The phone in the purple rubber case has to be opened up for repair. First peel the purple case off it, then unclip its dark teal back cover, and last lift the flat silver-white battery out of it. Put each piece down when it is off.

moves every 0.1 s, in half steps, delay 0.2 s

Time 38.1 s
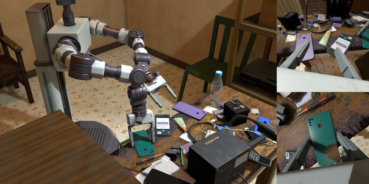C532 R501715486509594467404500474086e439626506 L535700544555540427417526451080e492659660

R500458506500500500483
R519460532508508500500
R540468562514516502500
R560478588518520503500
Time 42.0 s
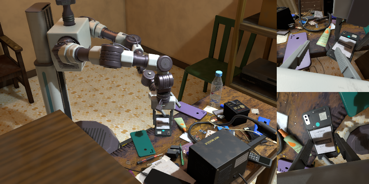C532 R525715518499599490400500505069e468627528 L540709537551540424414526456080e487664651

L498508499
hold
L499508498
hold
L499508496
hold
R495508503 L499508496
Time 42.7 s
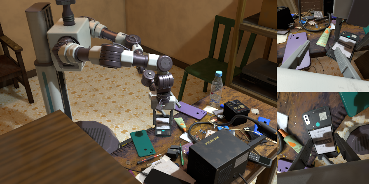C532 R525715518499599490400500505069e468627528 L540709537550540424414525456079e487665651

L499508496
L499508496
L499506498
hold
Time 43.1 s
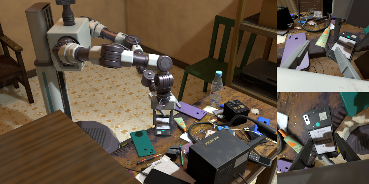C532 R525715518499599490400500505069e468627528 L539710536550540424414526457079e486665650

L499506496
L499506496
L497506495
L498506493
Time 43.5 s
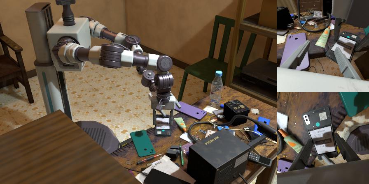C532 R525715518499599489400500506069e468627528 L540710535550540424414526457079e486665649

R495508505 L498506493
R494508507 L499504496
R496508509 L500502492
L499502489
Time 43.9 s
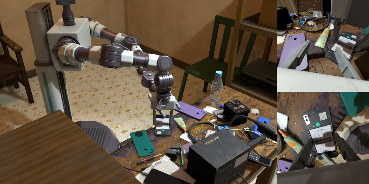C532 R525715518499599489400500506069e468627528 L539710534550541424414526457079e486665648

R496508509 L499500489
L498498491
L500496494
R496508507 L500492494
